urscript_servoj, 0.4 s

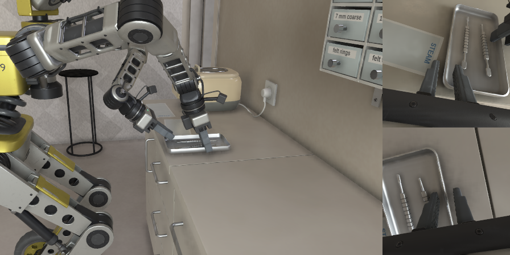R joints -65 146 41 106 79 -45 76, 498 -194 24, 34 -1 -94, -3 -100 0, 24. L joints 93 -11 -121 106 39 -89 130, 403 -84 23, 79 -3 -62, -3 -100 0, 24. Torso joints 229. Camera 211 -1076 415, 24 91 -34, 97 -25 4
servoj([-1.1358, 2.5440, 0.7138, 1.8462, 1.3816, -0.7840, 1.3284]) # right
rq_move(199) # right
servoj([1.6225, -0.1967, -2.1084, 1.8516, 0.6756, -1.5547, 2.2668]) # left
rq_move(199) # left
set_torso([0.229])

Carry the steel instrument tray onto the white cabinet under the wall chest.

rq_move(255) # right
rq_move(255) # left
